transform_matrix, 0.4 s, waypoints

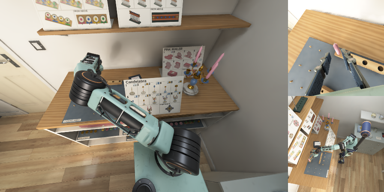R 685 462 159, 48 33 -81, 57 -82 0, 37. Base. Head -7 53. Camera -6 127 715, 60 -7 -80, -11 -99 0
matrix: 0.666 0.573 0.477 0.685 0.467 -0.819 0.332 0.462 0.581 0.001 -0.814 0.159; gripper: 0.037
base: 0.000 0.000 0.000
head: -0.115 0.922

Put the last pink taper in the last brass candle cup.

matrix: 0.658 0.579 0.481 0.689 0.466 -0.815 0.343 0.466 0.591 -0.002 -0.806 0.159
